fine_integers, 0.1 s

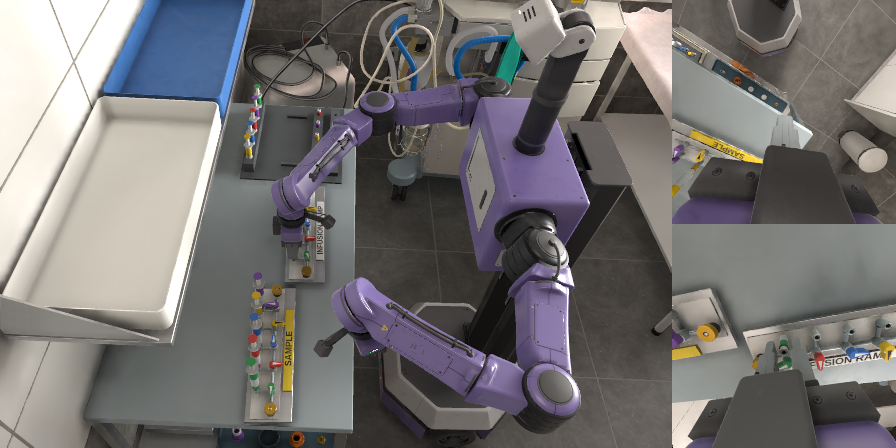R 561 58 59, 0 0 -100, 1 -100 0, 22. L 388 367 140, -18 -7 -98, -36 93 0, 0. Camera 496 865 1159, -3 -63 -78, -100 0 4
56071,5786,5901,31392,221,-44,2234,38787,36681,13984,5321,-28991,545,0

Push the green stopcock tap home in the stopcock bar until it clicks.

55502,5781,8627,31270,2713,-38,1934,40559,31790,12620,9541,-26661,1614,0
